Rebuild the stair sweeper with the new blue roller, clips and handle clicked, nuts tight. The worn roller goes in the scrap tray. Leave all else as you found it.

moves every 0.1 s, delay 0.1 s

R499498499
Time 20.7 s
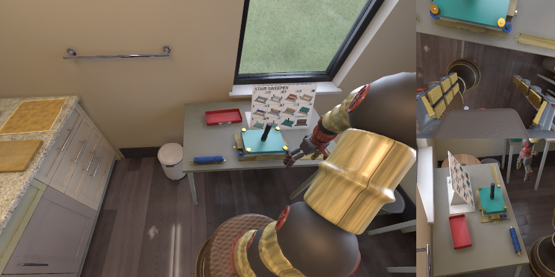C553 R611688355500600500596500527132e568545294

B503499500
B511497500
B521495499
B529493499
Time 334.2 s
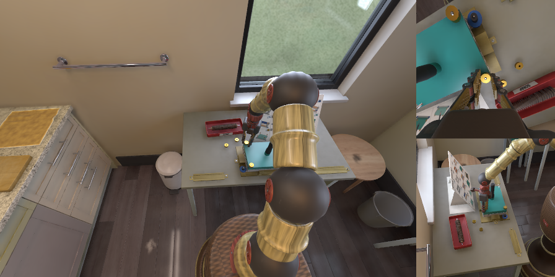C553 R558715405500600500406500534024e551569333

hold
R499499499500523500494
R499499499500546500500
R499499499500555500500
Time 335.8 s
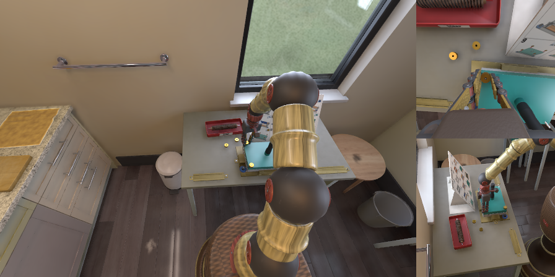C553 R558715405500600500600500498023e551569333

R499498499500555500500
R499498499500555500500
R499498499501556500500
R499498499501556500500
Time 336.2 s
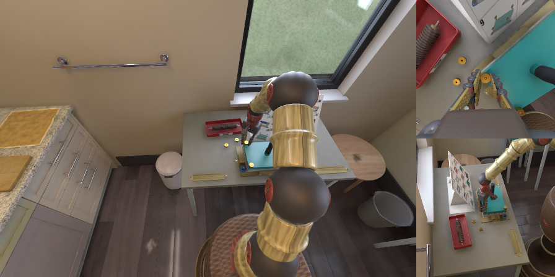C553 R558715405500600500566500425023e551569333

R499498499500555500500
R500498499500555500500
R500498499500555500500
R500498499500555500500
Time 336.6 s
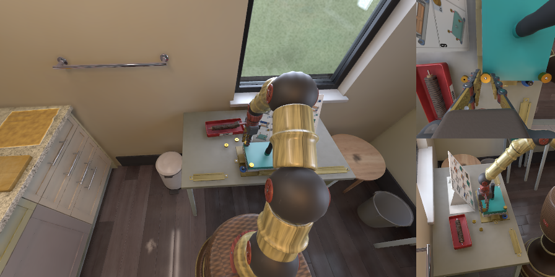C553 R559715405500600500489500401023e551569333

R499498499500556500500
R499498499501556500500
R499498499501555500510
R499498499500555500500
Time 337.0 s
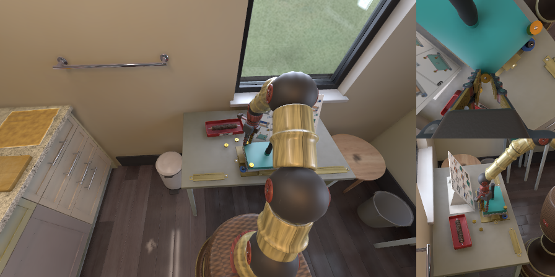C553 R558715405500600500420500441023e550569333

R499498499500552500500
R499498499501533500500
R499498499501508500500
R500498498500479500500
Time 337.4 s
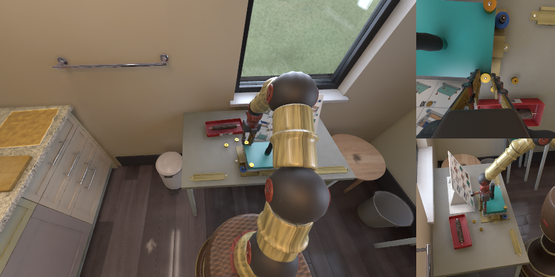C553 R558715405500600500401500484033e551569333

R500499498500456500500
R500499499500446500500
R499498499500445500500
R499498499500445500500
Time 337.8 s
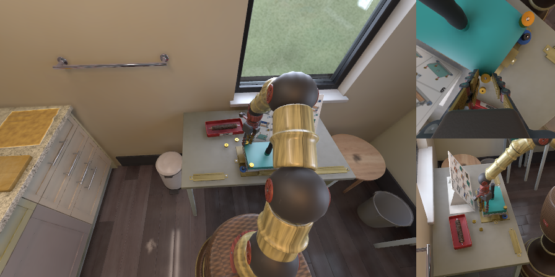C553 R558715405500600500436500423033e551569333

R500498498500444499500
R500498498500444499500
R499498499500445500500
R499499499500445500500
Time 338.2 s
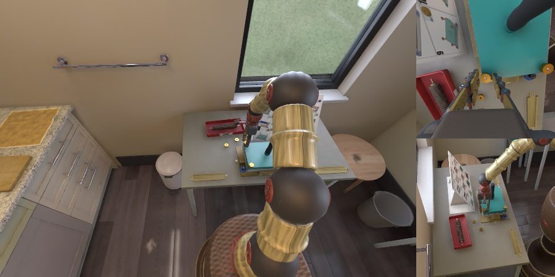C553 R558715405500600500514500401033e551569333

R500499499500445500500
R500498499500445500500
R500498499500444500500
R499498499500444500500
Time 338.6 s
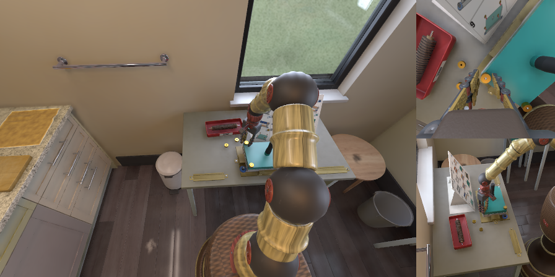C553 R558715405500600500583500444033e551569333

R499498498500445500500
R500498499500445500500
R500498499500445500500
R500499499500445500500
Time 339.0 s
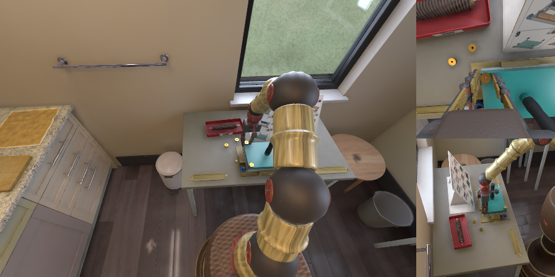C553 R558715405499600500597501522033e551569333

R499499499500444499500
R499498499500444499500
R499497499500445500500
R500498498500445500500
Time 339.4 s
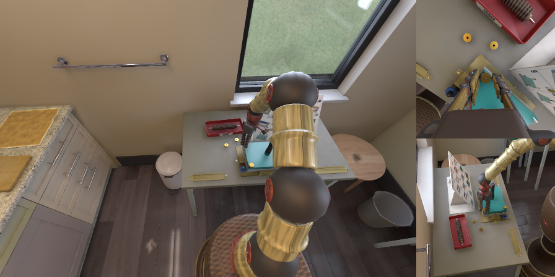C553 R558715405500600500549500587033e551569333

R500499498500445500500
R499498499500445500500
R499498499500445500500
R499498499500444500500
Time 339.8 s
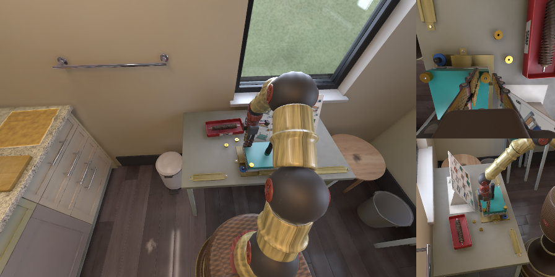C553 R558715405500600499469501595033e551569333

R500498499500444500480
R500498499501445500500
R500498498500449500500
R499498498500468500500
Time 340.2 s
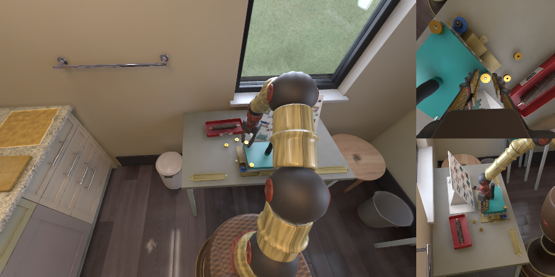C553 R559715405500600500410500544033e551569333

R499498499500488500500
hold
hold
hold
